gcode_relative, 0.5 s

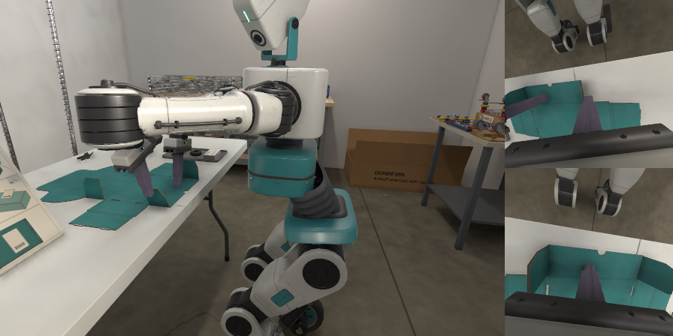R 420 -33 755, 1 20 -98, 0 98 20, 0. L 417 153 806, 0 -29 -96, 0 96 -29, 0. Base. Camera -35 842 1157, 19 -92 -33, -98 -21 2

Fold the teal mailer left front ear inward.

T2 G91 G1 X-0.6 Y-64.0 Z-27.2 A-6.3 B0.2 C0.1 S0.0
